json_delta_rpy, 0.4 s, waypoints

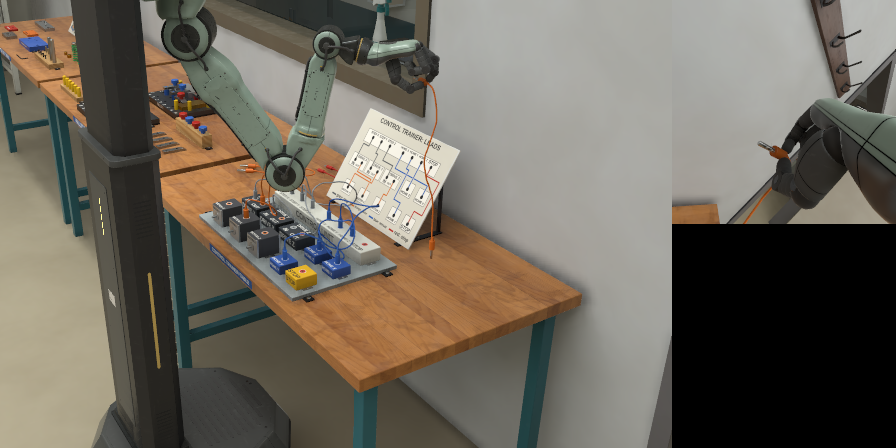R 552 -319 498, 45 -47 -76, 66 -40 63, 1, tips 21 41 128, 24 68 131, 8 54 76, -13 52 68. Base. Camera -679 -1841 1078, 48 76 -44, 85 -53 1

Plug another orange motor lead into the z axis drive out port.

{"arm": {"position": {"x": -0.1, "y": 0.0, "z": 0.1}, "grip": 0.00, "thumb": {"thumb_x": 1.7, "thumb_y": 10.6, "thumb_z": -4.3}, "index": {"index_x": 1.4, "index_y": -10.5, "index_z": -5.4}, "middle": {"middle_x": 0.0, "middle_y": 0.0, "middle_z": -0.1}, "ring": {"ring_x": 0.0, "ring_y": 0.1, "ring_z": 0.0}}, "base": {"forward": 0.1, "left": 0.0, "turn_left": 0.0}}
